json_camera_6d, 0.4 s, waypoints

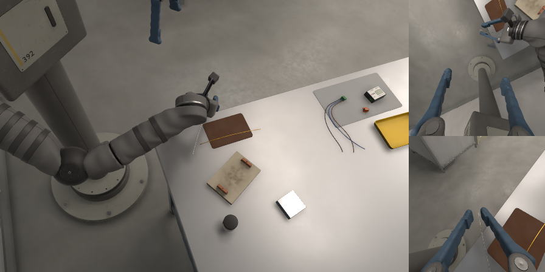R 17 -128 1071, 21 -24 95, 92 36 -12, 20. L -107 -314 861, -7 47 88, -34 82 -47, 124. Camera 926, 7 -47 -88
{"right": {"position": [0.017, -0.128, 1.071], "rotation": [0.317, -0.901, -0.295, 0.924, 0.363, -0.117], "gripper": 0.020}, "left": {"position": [-0.107, -0.314, 0.861], "rotation": [0.937, 0.333, -0.103, -0.341, 0.817, -0.466], "gripper": 0.124}}

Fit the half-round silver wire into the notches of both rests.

{"right": {"position": [0.018, -0.117, 1.113], "rotation": [0.304, -0.906, -0.294, 0.929, 0.350, -0.117], "gripper": 0.020}, "left": {"position": [-0.107, -0.314, 0.861], "rotation": [0.937, 0.333, -0.103, -0.341, 0.816, -0.467], "gripper": 0.124}}
